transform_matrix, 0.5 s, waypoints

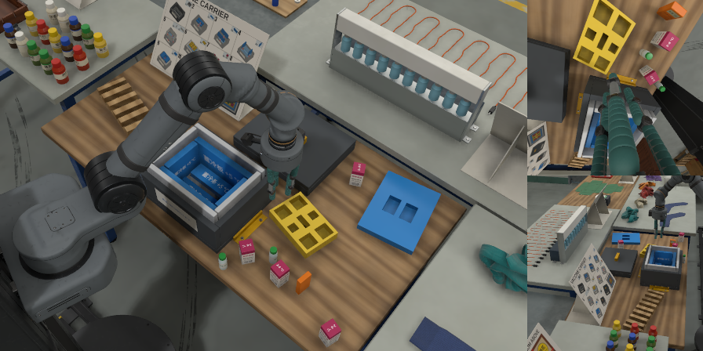R 596 -43 183, 0 0 -100, -23 -97 0, 34. Base. Camera 115 -691 1345, 33 49 -81, 84 -54 2
matrix: 0.972 -0.234 -0.005 0.596 -0.234 -0.972 -0.001 -0.043 -0.004 0.002 -1.000 0.183; gripper: 0.034
base: 0.000 0.000 0.000

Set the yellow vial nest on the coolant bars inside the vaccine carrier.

matrix: 0.972 -0.234 -0.004 0.595 -0.234 -0.972 0.001 -0.044 -0.004 0.000 -1.000 0.183
base: 0.043 -0.142 0.158
